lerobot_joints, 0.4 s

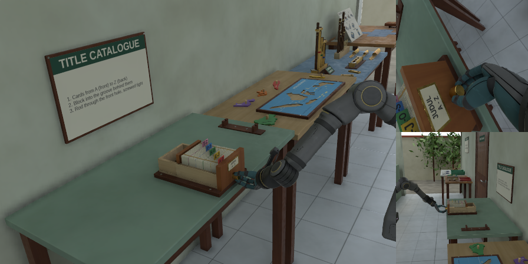R joints -14 53 29 88 75 -57 92, 623 202 37, 100 -1 0, 0 -43 -90, 16, tips 11 26 104, 20 54 105, 6 54 106. Torso joints 503. Base. Camera 71 1154 677, 55 -74 -39, -82 -57 -7
{"j1.pos": -13.6, "j2.pos": 53.2, "j3.pos": 28.7, "j4.pos": 87.8, "j5.pos": 74.6, "j6.pos": -56.9, "j7.pos": 92.0, "grip.pos": 20, "thumb_x.pos": 10.9, "thumb_y.pos": 25.6, "thumb_z.pos": 103.9, "index_x.pos": 20.5, "index_y.pos": 54.4, "index_z.pos": 105.3, "middle_x.pos": 6.2, "middle_y.pos": 54.4, "middle_z.pos": 105.8, "t1.pos": 502.6, "forward.pos": 0.0, "left.pos": 0.0, "turn_left.pos": 0.0}

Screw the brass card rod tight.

{"j1.pos": -13.3, "j2.pos": 52.6, "j3.pos": 28.8, "j4.pos": 88.6, "j5.pos": 74.2, "j6.pos": -56.3, "j7.pos": 92.3, "grip.pos": 2, "thumb_x.pos": 19.2, "thumb_y.pos": 41.2, "thumb_z.pos": 99.0, "index_x.pos": 18.4, "index_y.pos": 44.3, "index_z.pos": 102.1, "middle_x.pos": 5.2, "middle_y.pos": 44.9, "middle_z.pos": 102.4, "t1.pos": 502.7, "forward.pos": -0.1, "left.pos": 0.0, "turn_left.pos": 0.0}
